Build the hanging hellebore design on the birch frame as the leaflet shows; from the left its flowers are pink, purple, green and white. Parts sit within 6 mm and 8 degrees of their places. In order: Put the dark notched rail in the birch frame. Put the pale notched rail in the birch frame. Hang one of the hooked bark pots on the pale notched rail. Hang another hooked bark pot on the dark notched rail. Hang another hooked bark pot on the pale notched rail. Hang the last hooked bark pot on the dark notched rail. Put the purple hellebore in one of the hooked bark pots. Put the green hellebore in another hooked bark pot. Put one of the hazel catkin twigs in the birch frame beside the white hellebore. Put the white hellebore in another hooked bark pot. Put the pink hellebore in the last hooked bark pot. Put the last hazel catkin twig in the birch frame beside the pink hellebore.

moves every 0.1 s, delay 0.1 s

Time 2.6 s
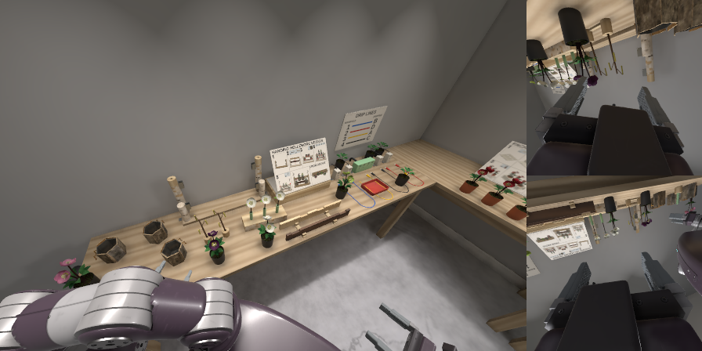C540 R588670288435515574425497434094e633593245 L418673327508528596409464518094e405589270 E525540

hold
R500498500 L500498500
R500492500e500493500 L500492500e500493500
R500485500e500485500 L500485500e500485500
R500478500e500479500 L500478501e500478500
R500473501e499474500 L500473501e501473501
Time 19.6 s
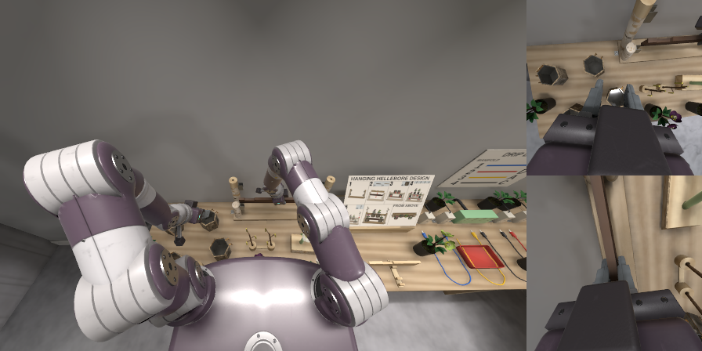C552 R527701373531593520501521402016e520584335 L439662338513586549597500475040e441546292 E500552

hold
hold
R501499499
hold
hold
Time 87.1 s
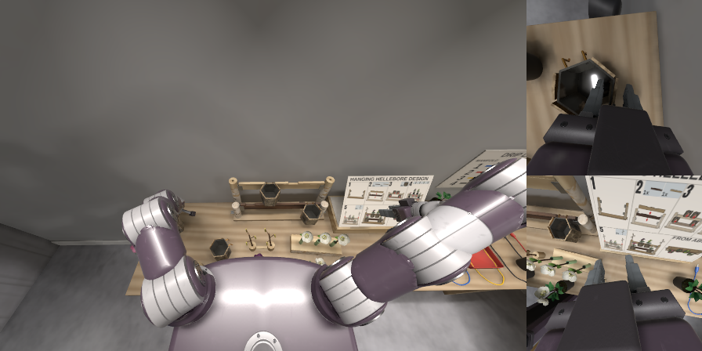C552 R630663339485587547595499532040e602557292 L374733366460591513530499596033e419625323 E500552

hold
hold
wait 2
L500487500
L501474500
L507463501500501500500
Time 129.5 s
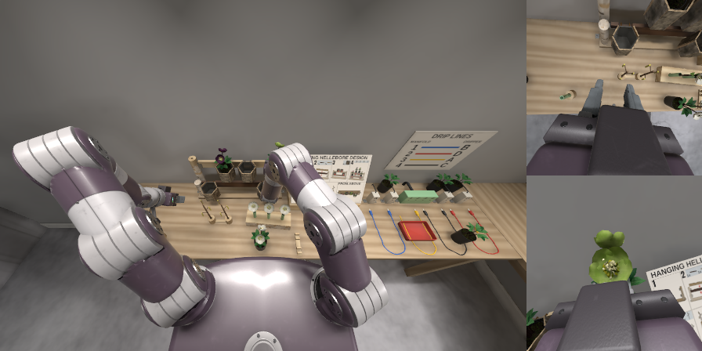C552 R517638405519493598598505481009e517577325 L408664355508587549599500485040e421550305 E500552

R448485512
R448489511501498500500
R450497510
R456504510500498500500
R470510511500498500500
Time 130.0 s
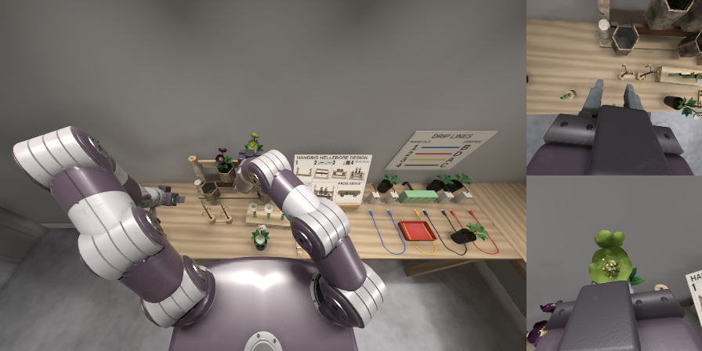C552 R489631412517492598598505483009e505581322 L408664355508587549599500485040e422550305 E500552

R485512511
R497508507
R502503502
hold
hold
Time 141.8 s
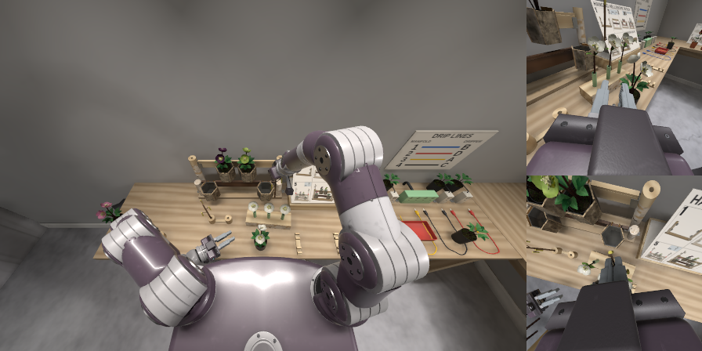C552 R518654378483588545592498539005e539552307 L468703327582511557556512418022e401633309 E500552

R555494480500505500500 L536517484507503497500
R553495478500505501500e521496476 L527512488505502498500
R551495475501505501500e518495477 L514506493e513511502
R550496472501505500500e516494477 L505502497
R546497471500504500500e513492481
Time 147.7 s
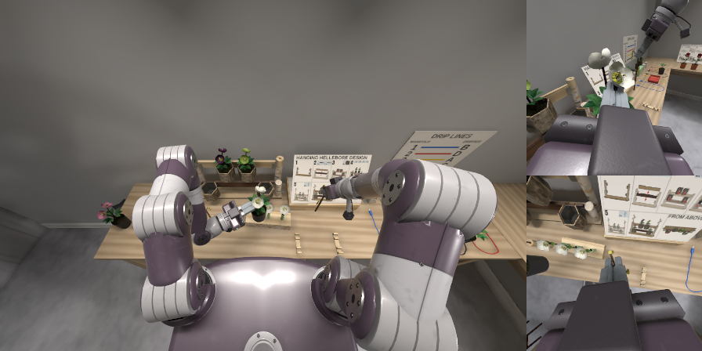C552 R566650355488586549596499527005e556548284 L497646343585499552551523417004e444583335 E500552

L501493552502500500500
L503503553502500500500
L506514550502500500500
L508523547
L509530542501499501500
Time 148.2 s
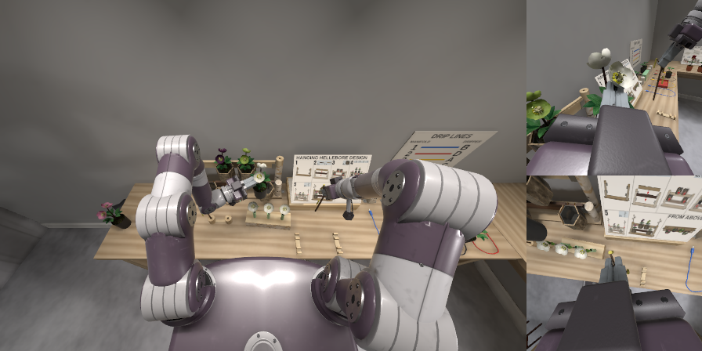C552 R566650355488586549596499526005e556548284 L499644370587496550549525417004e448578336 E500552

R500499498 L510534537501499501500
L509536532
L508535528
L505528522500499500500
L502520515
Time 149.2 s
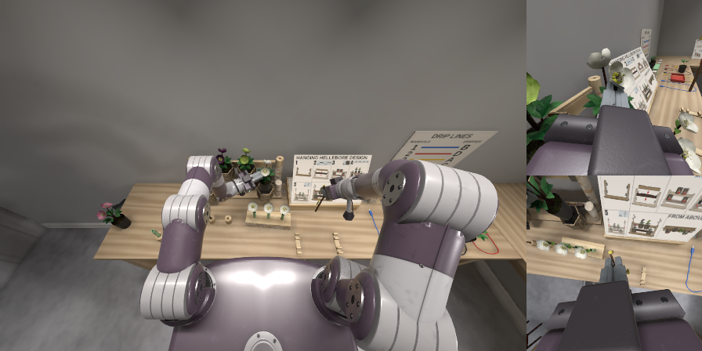C552 R566650354487586549596499527005e556548284 L505666394586495550549526417004e454604343 E500552

L500516500
L500523500501499500500
L499526501
L499528501
L499528501
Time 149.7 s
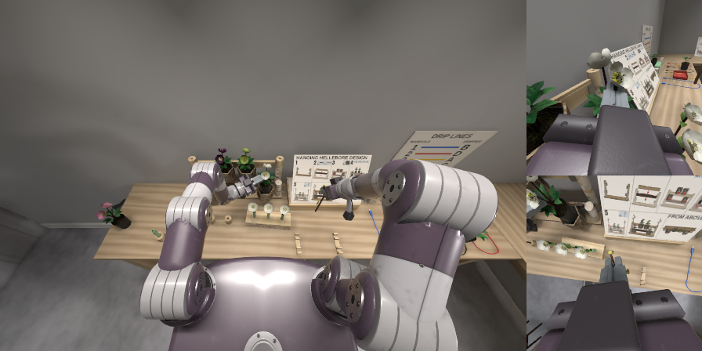C552 R566650355487586549596499527005e556548284 L505675394586495551550528418004e454613344 E500552

L499527500
L499525500
L499519500
L499513500
L499509500
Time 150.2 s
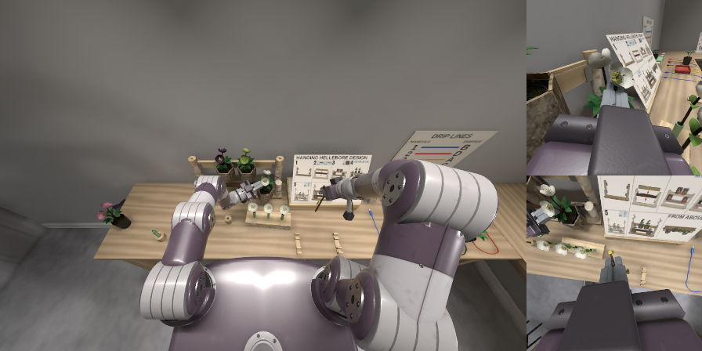C552 R566650354487586549596499527005e556548284 L505689395586495551550528418004e454627342 E500552

L500508499
L500504499
hold
hold
hold
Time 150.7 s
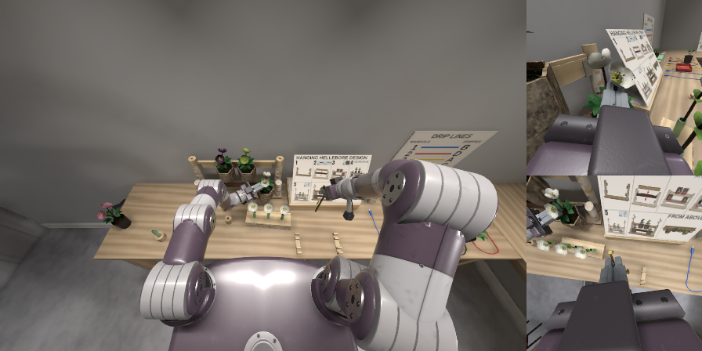C552 R566650355487586549596499527005e556548284 L505692396586495551550528418004e454631341 E500552

L499500499500500500511
hold
L500500499
L500499499
L494499495
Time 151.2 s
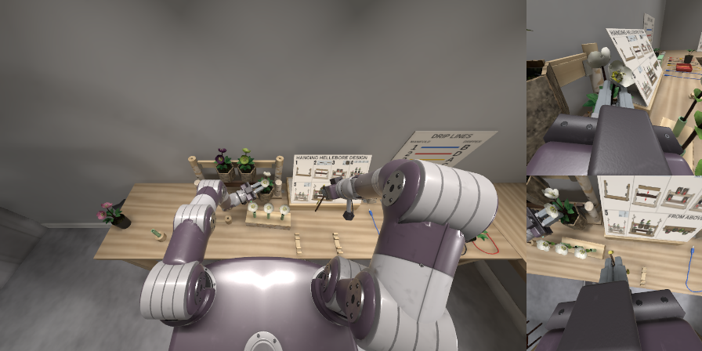C552 R566650355487586549596499527005e556548284 L505692396586495551550528418015e454632341 E500552

L483499489
L475500484
L470500482
L464498480499498500524
L458496478499495499500
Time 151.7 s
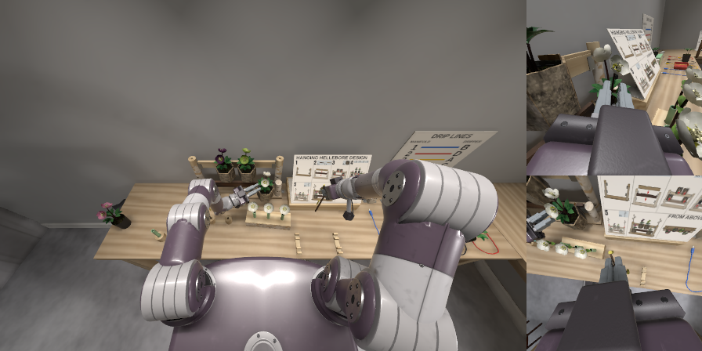C552 R566650355487586549596499527005e556548284 L494693389586495552551528418015e447630341 E500552

L452493478498491498500
L448491478497487497500
L446491478497485497500
L446492478498485497500
L446492477498485497500e456494484
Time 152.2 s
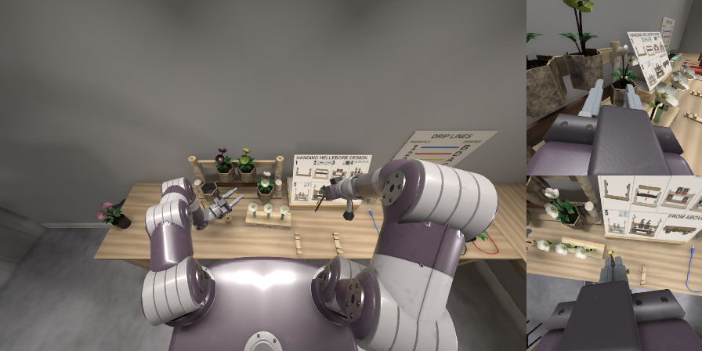C552 R566650355487586549596499527005e556548284 L468690378573496569568522430039e428624336 E500552

L446492477498486497500e454495480
L445493477498485496500e456496474
Re500500501 L444493477498484496500e460496468
L446493477497483496500
L446493478498482495500
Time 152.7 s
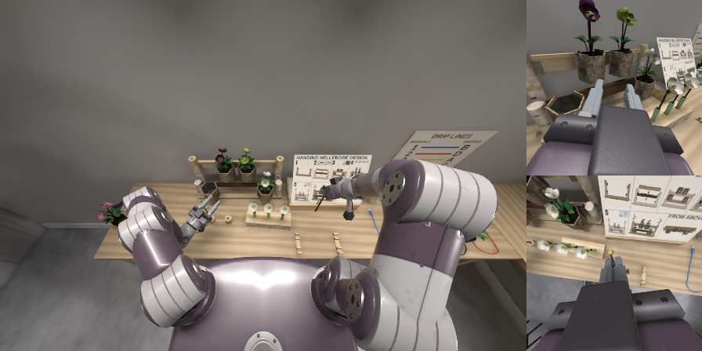C552 R566650355487586549596499527005e557548284 L439687367551496586585515450039e406622324 E500552

L446494478498480495500
L446494478498480495500
L446493478498480495500
L446493477499481495500
L446493477499480496500
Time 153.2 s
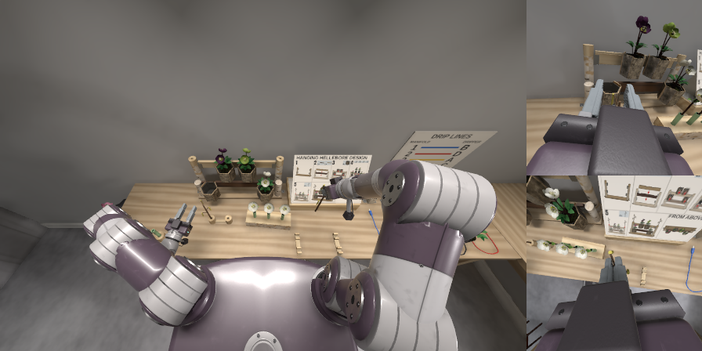C552 R566650355487586549596499527005e557548284 L411684356519497598598505481039e391619306 E500552

L447494476499480495500
L447494476500480495500
L445493475500480495500
L444493475500480495500
L444493474500480495500
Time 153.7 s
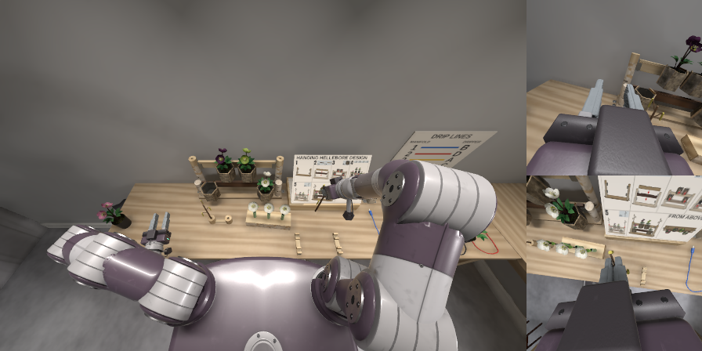C552 R566650355488586549596499527005e557548284 L383681343484498599599497516039e383615290 E500552

L444493473501481496500
L443493472501481496500
L444493473501482496500
L444493473501484496500
L446493473501485497500
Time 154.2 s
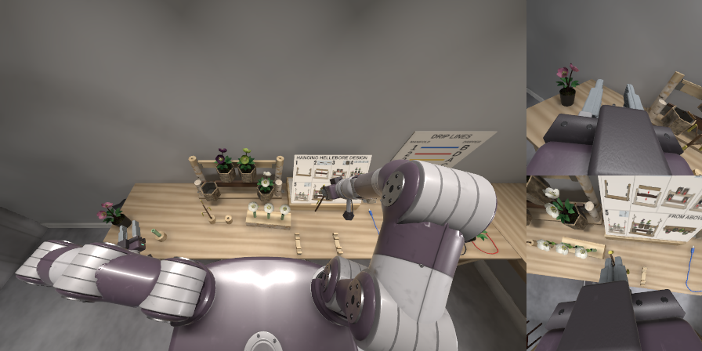C552 R566650355488586549596499527005e557548284 L354678330454499589588489546039e379611279 E500552

L448493473501486498500
L454493477501488498500
L464494482500490498500
L477495488500493498500
L490497494
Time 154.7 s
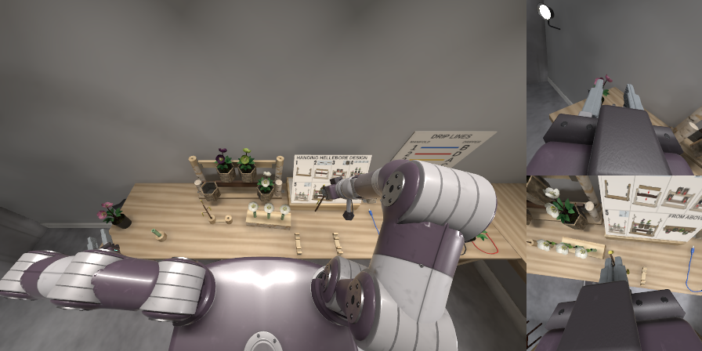C552 R566650355488586549596499527005e557548285 L331675319437499578577485562039e377608272 E500552

hold
hold
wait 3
L502499500
hold
hold
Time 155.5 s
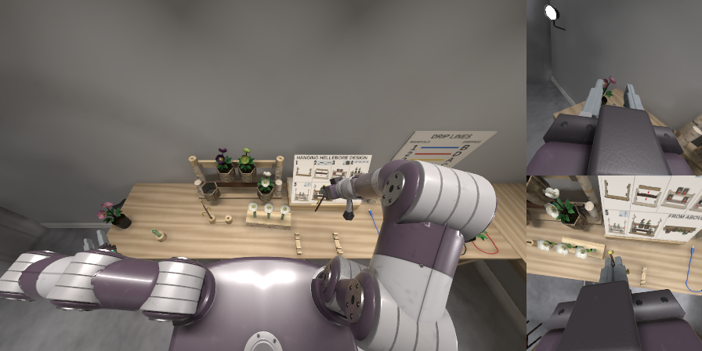C552 R566650355488586549596499527005e557548285 L330675318436500577576484563039e377607272 E500552

hold
B503503500
B511510500
B523520501
B534529501
B541535501
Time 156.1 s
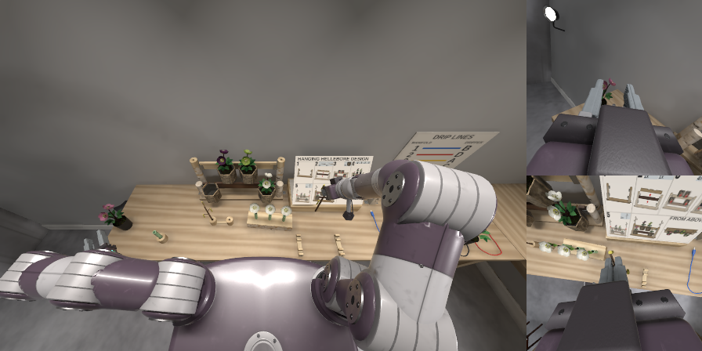C551 R565650356487586549596499527005e555548287 L329674319436499577576484563039e375607275 E500552

L496503506 B544537501
B543536501
B537531501
B527523501
B514513501
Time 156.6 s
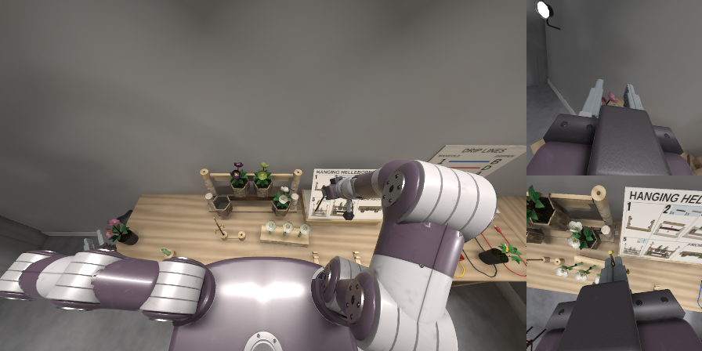C552 R567650354488587548596499527005e559548283 L330676317436500577576484563039e379607270 E500552

hold
hold
hold
hold
hold
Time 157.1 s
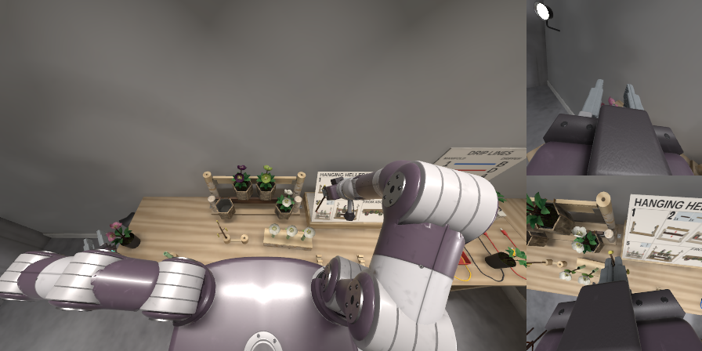C552 R567650355487586549596499526005e556548285 L330674318436499577576484563039e377607273 E500552

hold
hold
hold
hold
hold
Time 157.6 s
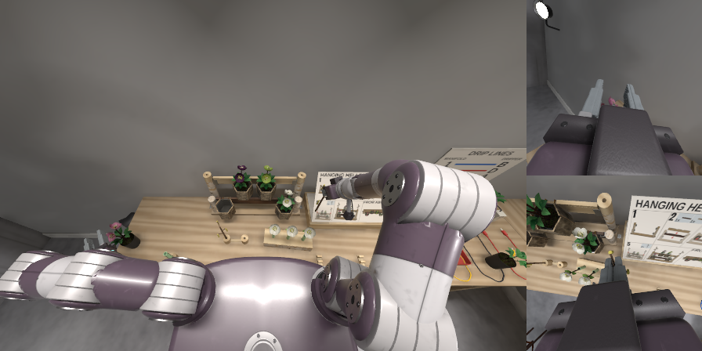C552 R566650355488586549596499527005e557548284 L330675318436500577576484563039e378607272 E500552

L501510500500500500482
L501522499
L502533498
L503540497
L503544497
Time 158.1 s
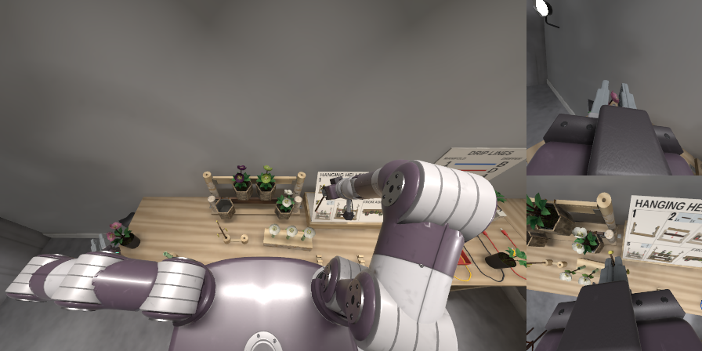C552 R566650355488586549596499527005e557548284 L330683317436500577576484563021e377615272 E500552

L503545498
L502542500
L501539502
L500531503
L500523502
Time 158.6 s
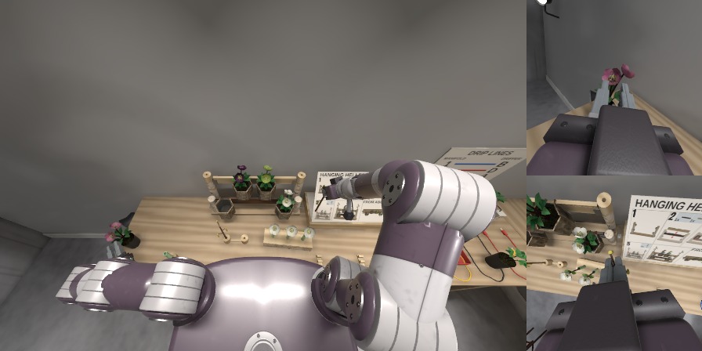C552 R566650355488586549596499527005e557548285 L330705318436499577576484563021e382639271 E500552

L500512501
hold
L501499499500500500500
hold
hold
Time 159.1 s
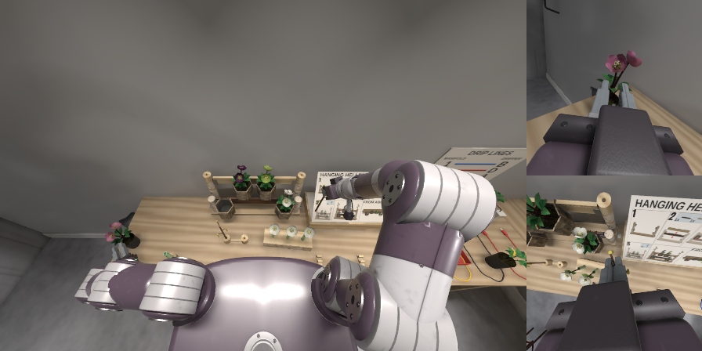C552 R566650355488586549596499527005e557548285 L330712318436499577576484563021e385646272 E500552

L495499508500498500500
L490500517500497500500
L487499521
L485498520
L487499517
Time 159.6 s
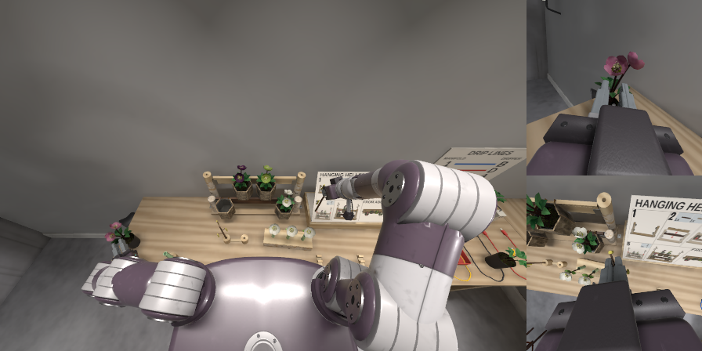C552 R566650355488586549596499527005e557548284 L326712324434499576575484565021e387648276 E500552

L489499513
L495499507
L498498502
hold
hold
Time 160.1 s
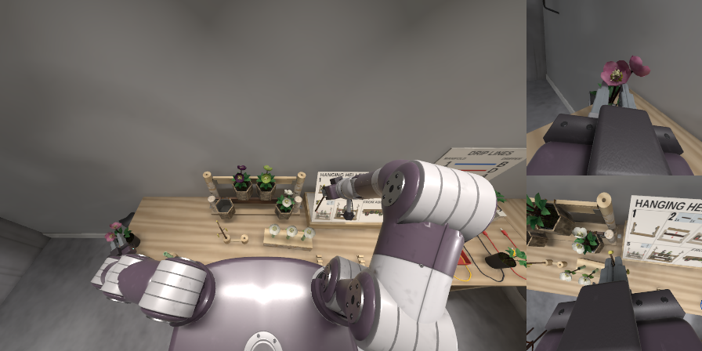C552 R566650355488586549596499527005e557548284 L321712329434499575575484565021e388650279 E500552

L499498503
L497498506
L497498505499500501500
hold
L501498500500500500500
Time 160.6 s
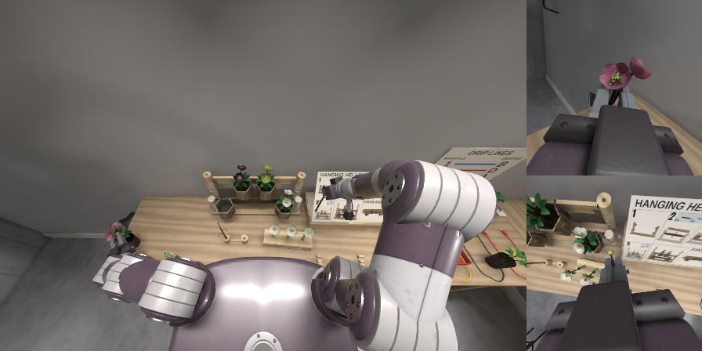C552 R566650355488586549596499527005e557548284 L320711331434499575575484565021e389651280 E500552

hold
hold
L501499500500500500478
hold
hold
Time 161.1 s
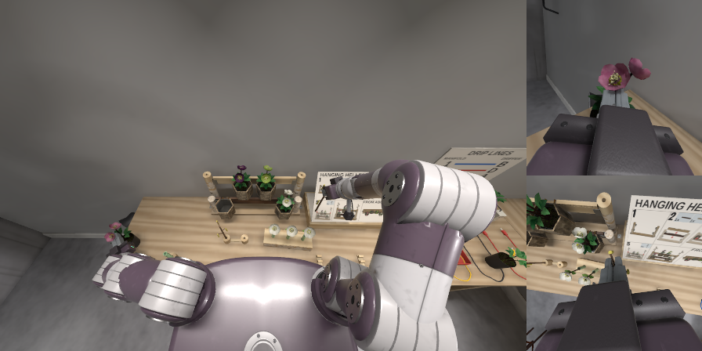C552 R566650355488586549596499527005e557548284 L320711331434500575574484565005e388650280 E500552

hold
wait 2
L501489499
L502478500
L507470502
L516469505
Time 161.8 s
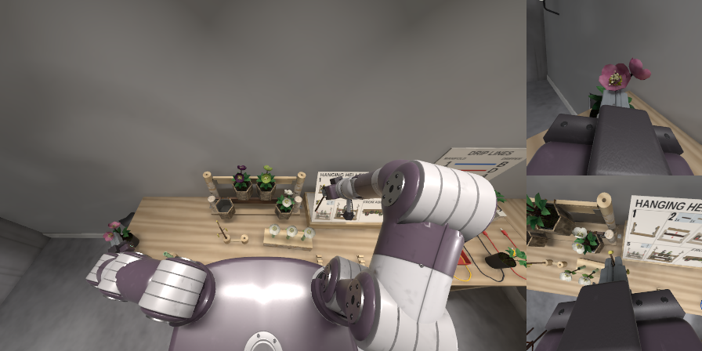C552 R566650355488586549596499527005e557548284 L320708331434500575574484565004e386645281 E500552

L529471510
L541474515
L548476517502500501500
L549477518
L549477518
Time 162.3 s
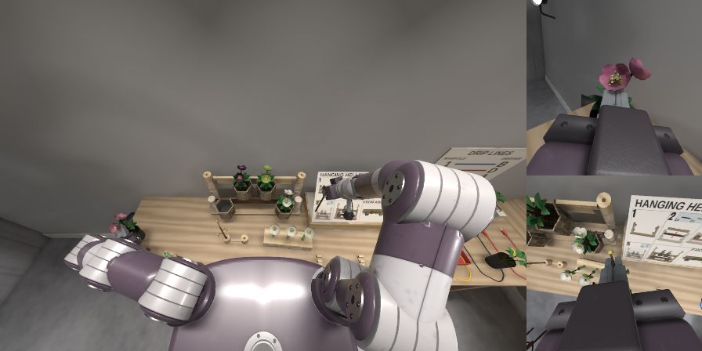C552 R566650355488586549596499526005e557548284 L336695336434501575574484566004e383627290 E500552

L549477519502501501500
L549477519503500501500
L549478519e522488542
L549478520502500501500e527489544
Re500499500 L549478520502500501500e536489543
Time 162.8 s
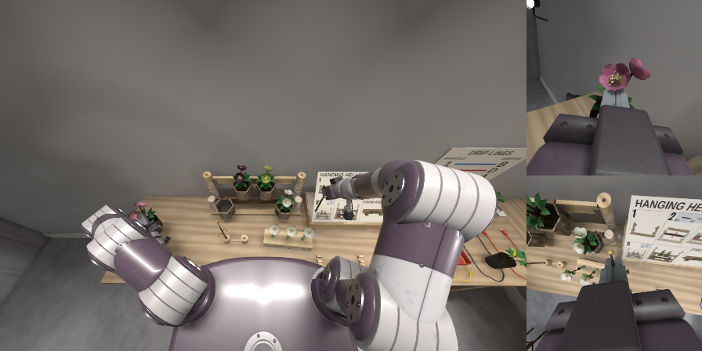C552 R566650355488586549596499526005e557548284 L361684346433499574573483566004e392617308 E500552

Re500500499 L550478521503500501500e548487540
L550478521e556486535
Re500499500 L549478521e562483530
L549479521502500501500e567482523
Re500500499 L550481520503500500500e569483516
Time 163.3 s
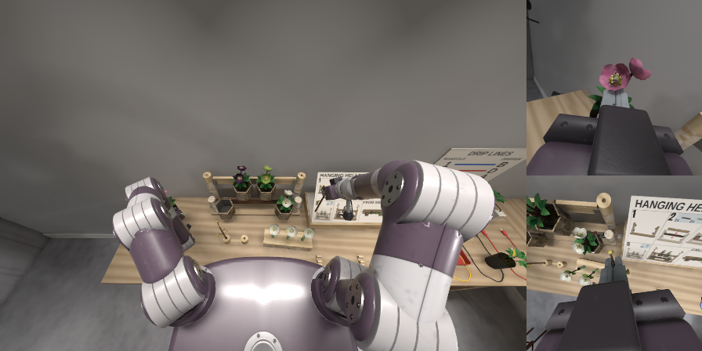C552 R566651355488587549596499526005e557548284 L386674357433497574574482565004e417610327 E500552

L551481518e569483513
L552483514502499500500
L553485511
L554488507502500500500
L556490502502500500500
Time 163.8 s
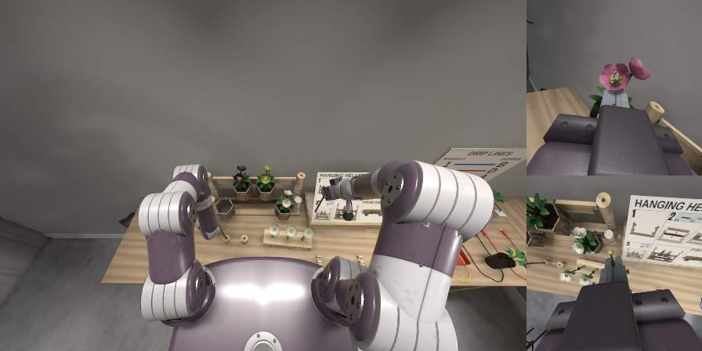C552 R566651355488586549596499526005e556548284 L412666366433495574573480565004e451602333 E500552

L556493496502500500500
L555496492502499500500
L548499491
L540503491502500500500
L527508498
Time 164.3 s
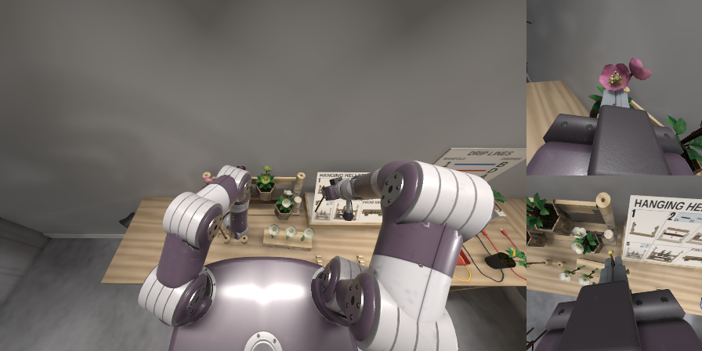C552 R566651355488586549596499526005e556548284 L439664364432494573572478565004e482600327 E500552

L515511505
L505508505
hold
hold
hold
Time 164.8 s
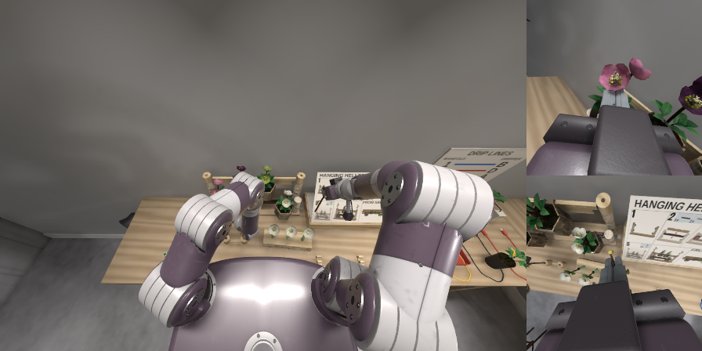C552 R566651355487586549596499527005e556549284 L448668365432493573573478565004e489604324 E500552

hold
L500499499
L499500499
hold
hold
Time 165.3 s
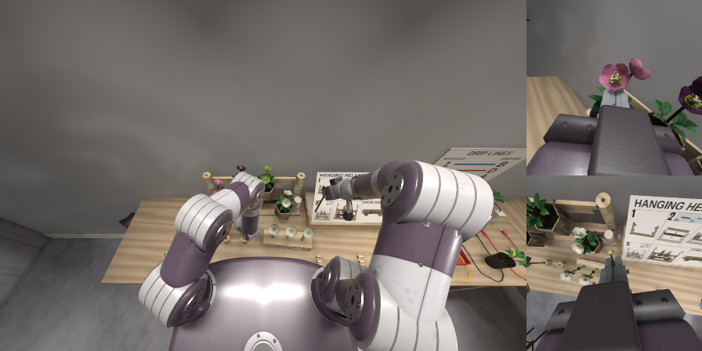C552 R566651355487586549596499527005e556549284 L448668365432493573573478565004e489604325 E500552

hold
L499506499500499500500
L499515500
L499523500500499500500
L499526501
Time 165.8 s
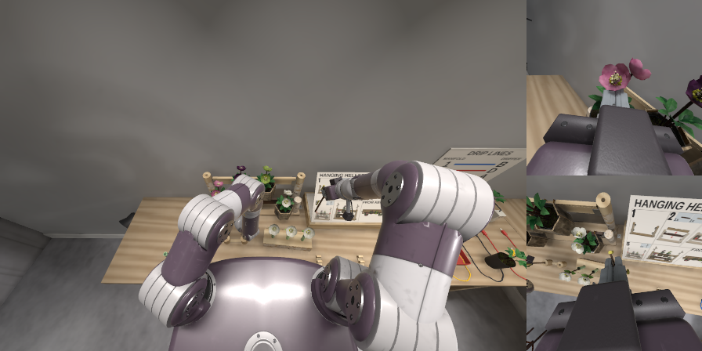C552 R566651355487586549596499526005e556549284 L447672365431493572572478566004e489607325 E500552

L499527501
L499527501
L500526500
L500524500
L500518500
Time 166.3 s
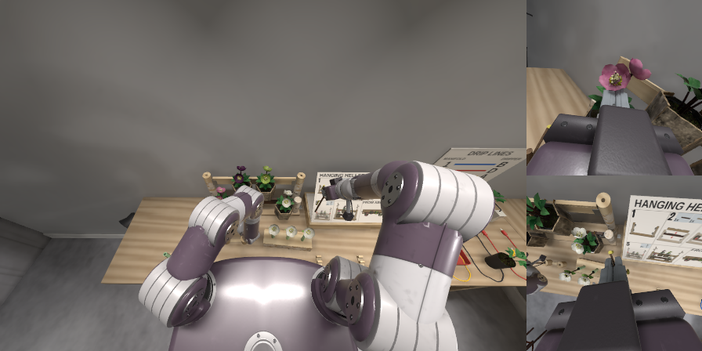C552 R566651355487586549596499526005e556548284 L447686366431493572572478566004e489621325 E500552

L499512500
L499509500
L499508499
L500504499
hold
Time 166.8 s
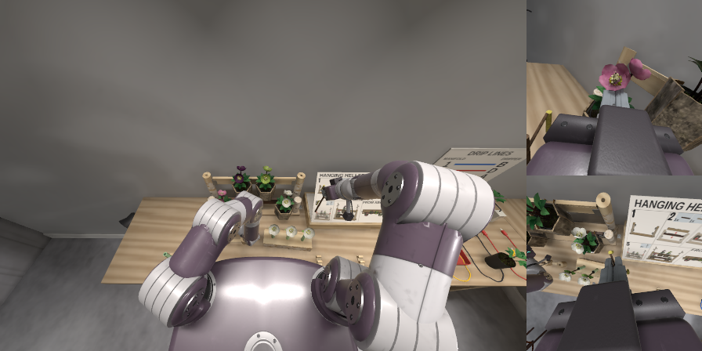C552 R566651355487586549596499527005e556548284 L447693366431493572572478566004e488628324 E500552

hold
hold
L499500499500500499511
hold
hold
L499499499500500500500
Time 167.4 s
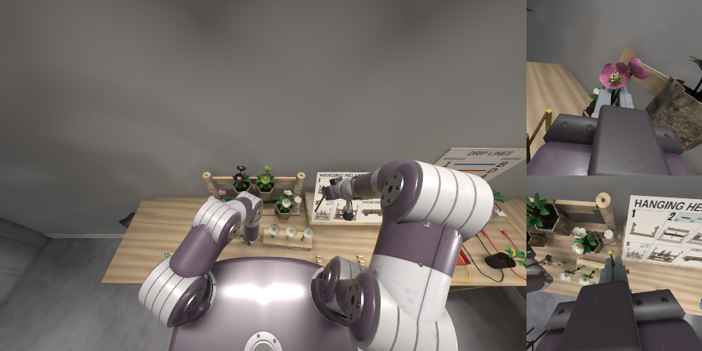C552 R566651355487586549596499527005e556549284 L447693367431493572572477566015e488629324 E500552

R496495504500499500500 L504499494
R492487514500498500500 L512500485
R487479526499496500500 L520501478
R483473536499493500500 L523502474
R480470541499491499500 L522499476499500500524
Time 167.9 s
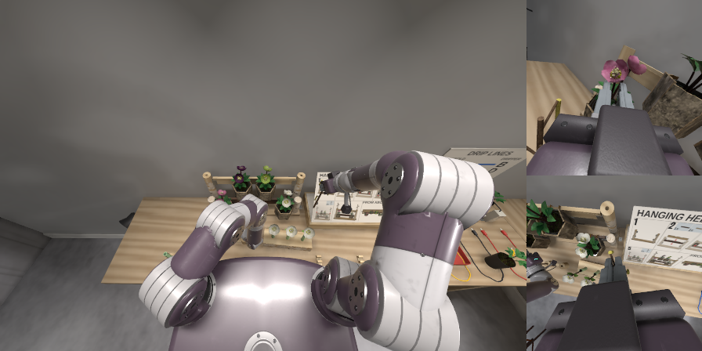C552 R563646361486587548596499529005e556545288 L452693362431493572572478566015e494629320 E500552

R479468543500490499500 L517493482497501500500
R478468543500490500500 L511482491493502499500
R478469542500490500500 L506468499488504498500
R481475537500492500500 L503462504485506497500
R485482530501495501500 L500464504483507497500
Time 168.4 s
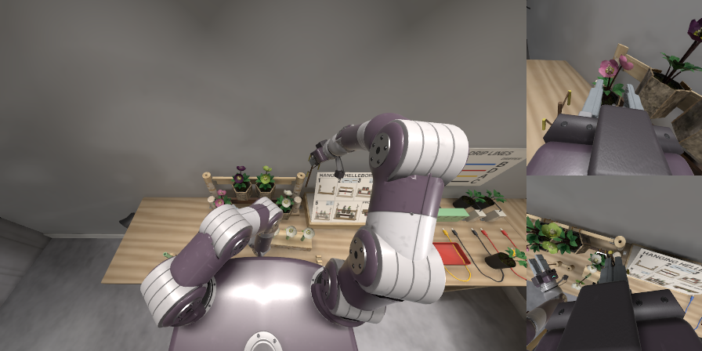C552 R553631383480588542589499545005e554543301 L460687355434502575574483565039e502617314 E500552

R489493523501497501500 L499469503482508497500
R494504518 L497475501483508498500
R497508513 L496480501484509498500
L495484500484510497500
L495487499483510497500
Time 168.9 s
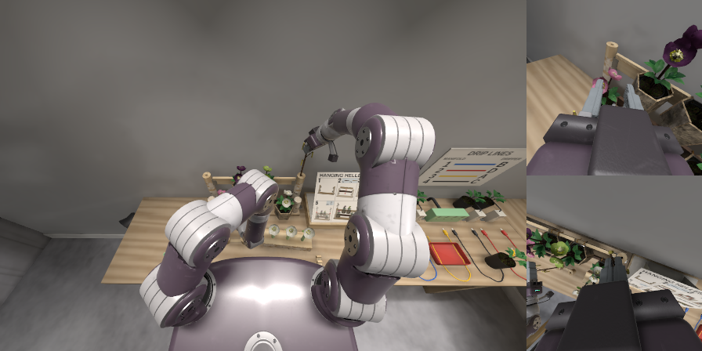C552 R548629395477588541587499550005e554547310 L460672356447529580583498555039e496587314 E500552

R500499498 L494490498484511498500
L493493497485511497500
L491496497485512497500
L490498497485512497500
R499499499 L490501496485513497500
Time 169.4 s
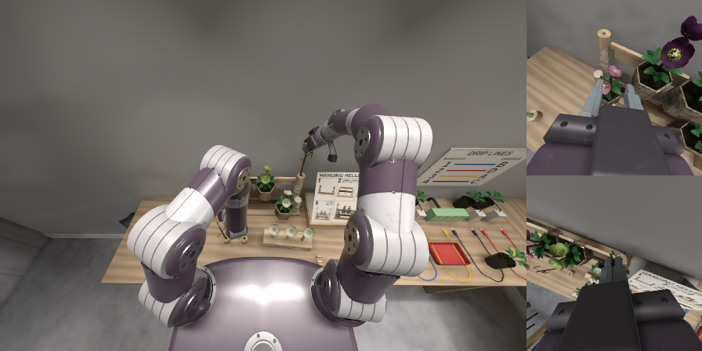C552 R549630396477588541587499550005e554547310 L457668356466555577593508536039e480568315 E500552

L487504494486513496500
L481506492486514496500
L477506491486514496500
L476504489487515495500
L478498489488515495500
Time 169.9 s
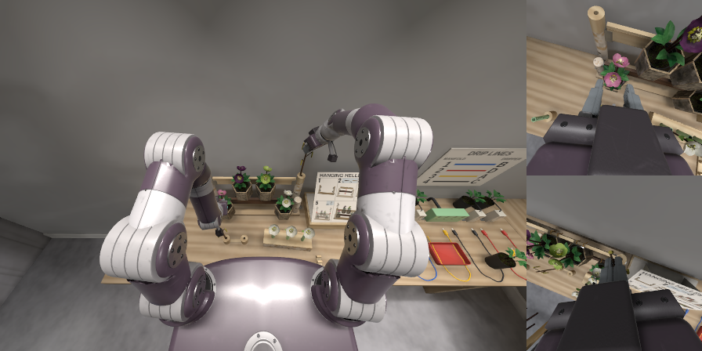C552 R548630396477588541587499550005e554547310 L449670353487575565599508510039e457558314 E500552

L481492488489514495500
L485488488490512496500
L490487490493509497500
L495490494496506498500
L498495497498503499500
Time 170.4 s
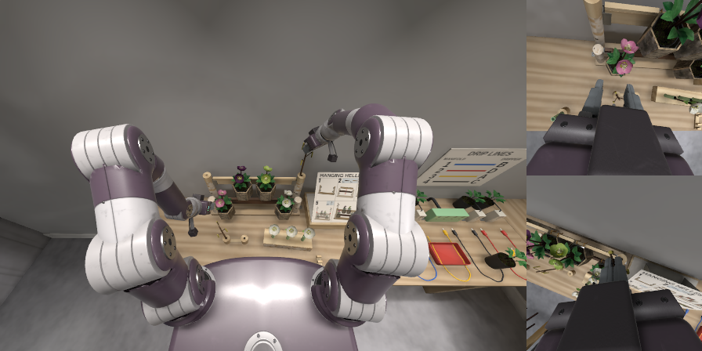C552 R549630396477588541587499550005e555547310 L440667348507585552599500487039e440549306 E500552

L500498499
hold
hold
hold
hold
R500499498
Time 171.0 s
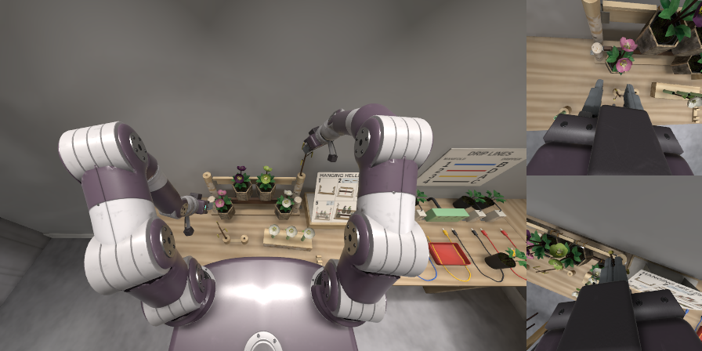C552 R549630396477588541587499550005e554547310 L440665347509586550599499484039e439548305 E500552

hold
hold
Re499505498 L505500505505500499494e503506498
L509500511510500499500
L513500515514500498500
L516500517517500498500
